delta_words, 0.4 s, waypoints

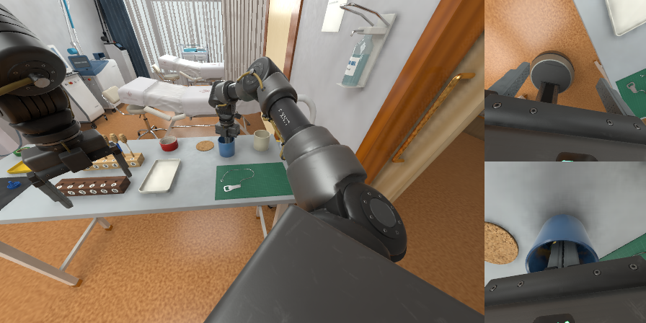R -69 467 691, 1 100 0, 92 -1 -38, 1. L -334 284 256, 0 100 0, 64 0 76, 110. Camera 507, 0 64 77, 100 0 0

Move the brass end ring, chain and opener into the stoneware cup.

R down 4 tipaway 0 close 1 L right 0
